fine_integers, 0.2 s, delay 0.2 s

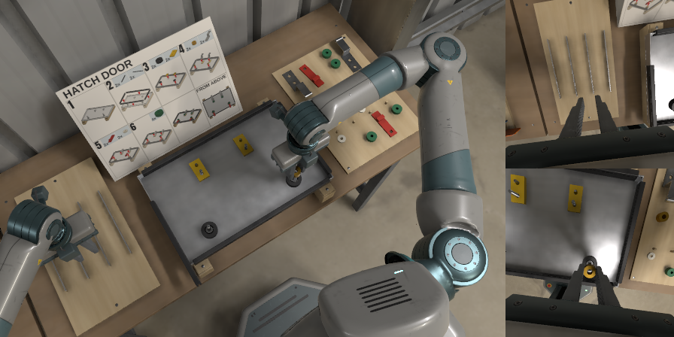R 435 -160 108, 0 0 -100, 0 -100 0, 25. L 519 371 136, 0 0 -100, 0 -100 0, 26. Base. Camera 138 155 1169, 31 -20 -93, -53 -85 0
43492,-16044,10825,31368,19,-68,2520,51868,37064,13610,31390,31,38,2575,0,0,0

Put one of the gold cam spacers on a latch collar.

43423,-16053,10582,31398,35,-55,1527,51845,37039,13624,31396,30,40,2575,-3,-8,4
